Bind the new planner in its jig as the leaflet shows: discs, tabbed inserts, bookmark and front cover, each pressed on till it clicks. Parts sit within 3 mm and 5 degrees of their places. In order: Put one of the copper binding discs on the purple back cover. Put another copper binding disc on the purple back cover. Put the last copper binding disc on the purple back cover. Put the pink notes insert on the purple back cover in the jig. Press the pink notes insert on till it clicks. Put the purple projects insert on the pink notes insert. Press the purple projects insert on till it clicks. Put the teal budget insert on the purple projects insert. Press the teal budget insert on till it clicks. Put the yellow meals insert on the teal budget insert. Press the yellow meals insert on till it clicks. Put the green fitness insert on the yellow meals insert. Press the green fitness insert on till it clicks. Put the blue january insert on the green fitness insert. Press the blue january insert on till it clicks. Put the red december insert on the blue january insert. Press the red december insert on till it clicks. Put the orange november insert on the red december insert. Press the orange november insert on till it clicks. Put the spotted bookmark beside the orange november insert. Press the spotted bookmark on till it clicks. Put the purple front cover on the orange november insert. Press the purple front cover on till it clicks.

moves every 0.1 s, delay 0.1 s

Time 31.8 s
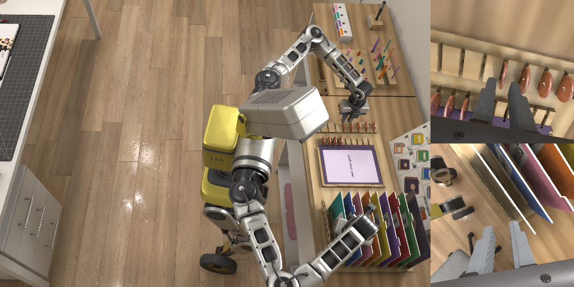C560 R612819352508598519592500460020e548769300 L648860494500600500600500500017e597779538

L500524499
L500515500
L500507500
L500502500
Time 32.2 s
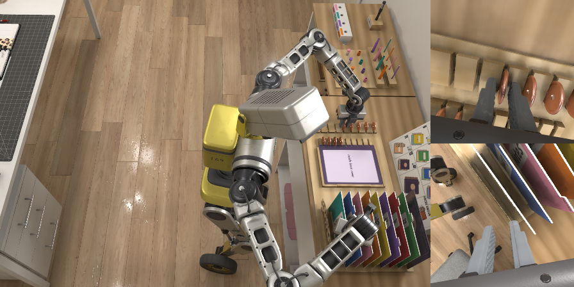C560 R612819352508598519592500460020e548769300 L648869494500600500600500500017e599782536

hold
L500500500500500500483
hold
hold
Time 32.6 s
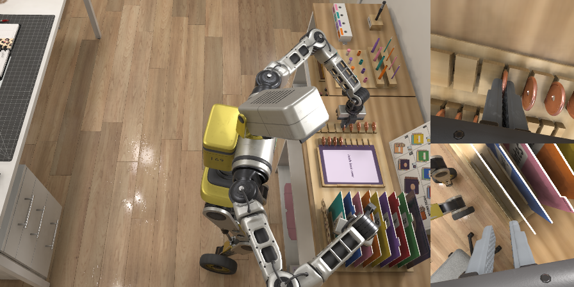C560 R612819352508598519592500460020e548769300 L649869494500600500600500500003e599782536

hold
L499498500
L499486498
L499475493
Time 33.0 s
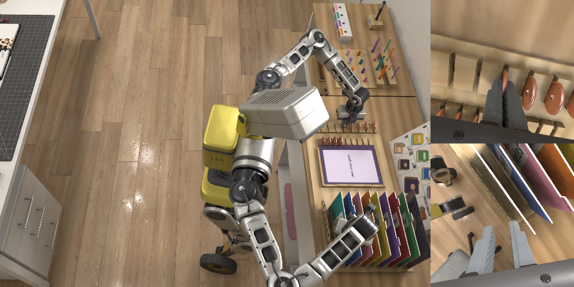C560 R612819352508598519592500460020e548769300 L649868494500600500600500500003e599782536

L500478478
L501488464
L500501458500500500500
L500511461e523502477
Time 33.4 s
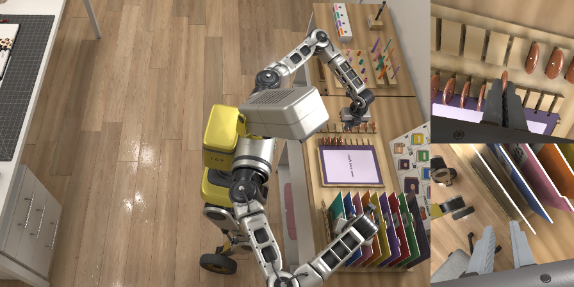C560 R612819352508598519592500460020e548769300 L649861482500600500600500500003e602780533

L500518476e516503482
L500521491
L500522499
L500519500
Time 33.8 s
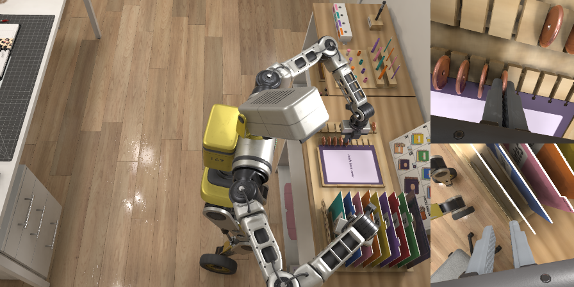C560 R612819352508598519592500460020e548769300 L649869474500600500600500500003e609782526

L500513500
hold
hold
hold
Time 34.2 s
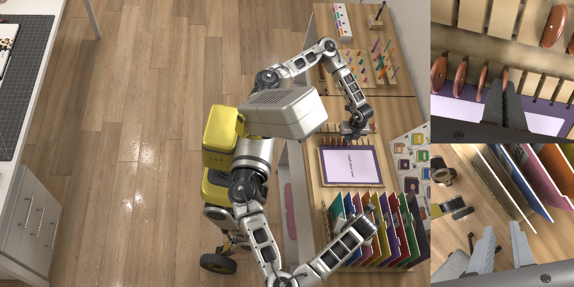C560 R611819352509598519592500461020e548769300 L649869474501600500600499500003e609783525

L499507500
L499501500500500501514
L500500500
L500499500
hold
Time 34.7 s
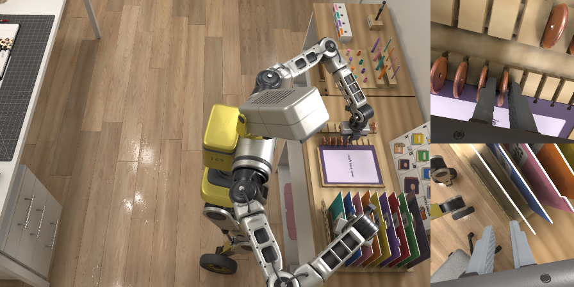C560 R612819352508598519592500460020e548769300 L649870474500600500600500500017e610783525

L500496501
L501485503
L502474508
L508475522
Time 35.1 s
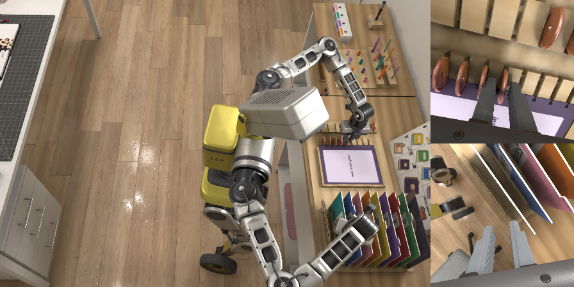C560 R612819352508598519592500460020e548769300 L649867474500600500600500500017e609782526

L515483535
L519493542
L518500540
L511502525
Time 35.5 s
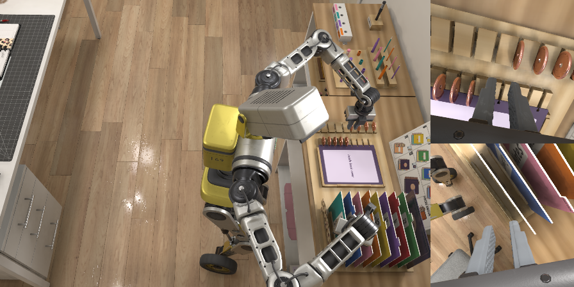C560 R612819352508598519592500460020e548769300 L654859487500600500600500500017e603779532

hold
hold
hold
L500500500
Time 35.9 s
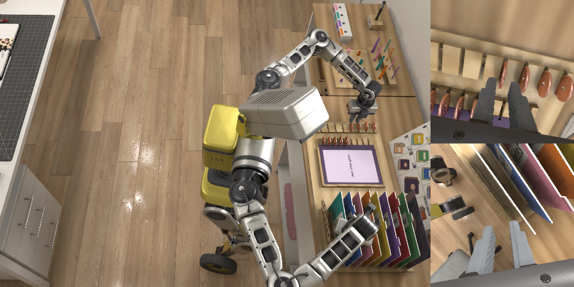C560 R612819352508598519592500460020e548769300 L657859494500600500600500500017e602780533

hold
L500508500
L500522500e506503495
L500527500
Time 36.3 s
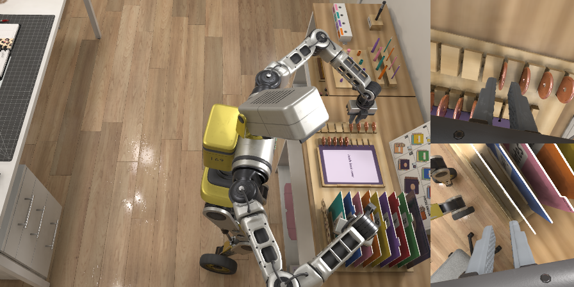C560 R612819352508598519592500460020e548769300 L657862494500600500600500500017e602780533

L500520500
L500511500
hold
hold
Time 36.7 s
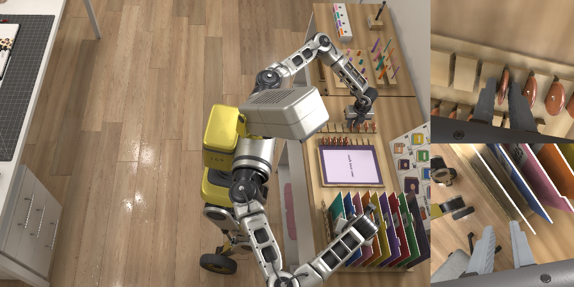C560 R612819352508598519592500460020e548769300 L657869494500600500600500500017e604782531

L500500500500500499483
hold
hold
hold
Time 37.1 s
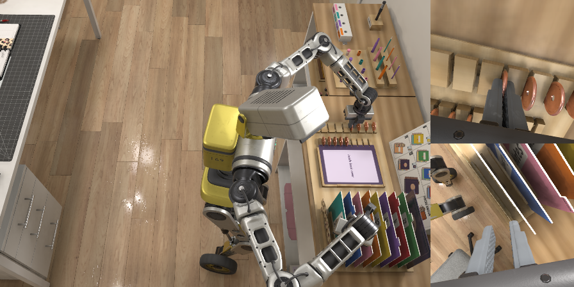C560 R612819352508598519592500460020e548769300 L657869494501600500600499500003e604782531

L499498500
L499486498
L499475493
L497477478
L495488464
